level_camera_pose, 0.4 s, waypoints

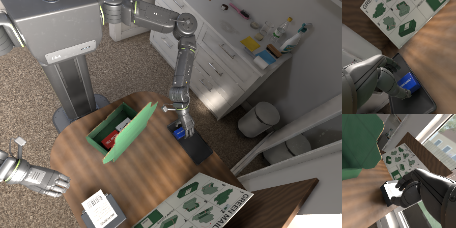R -202 697 106, 25 97 -6, 94 -26 -21, 24, tips 13 21 104, 17 57 105, 4 57 105, -10 58 102, -23 60 92. L 236 828 380, 4 100 -4, -59 5 80, 60, tips 13 -3 105, 18 -76 105, 3 -76 105, -10 -77 103, -23 -76 91. Base. Camera 888, 19 86 48, 98 -22 0
R449674277525597494594474479024t500500500i500500500m500500500r500500500l500500500 L559707345504600496441505580060t500500500i500500500m500500500r500500500l500500500 B500500500

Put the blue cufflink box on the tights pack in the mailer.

L559716345504600496442505581060t500501500l499498499 B501501500
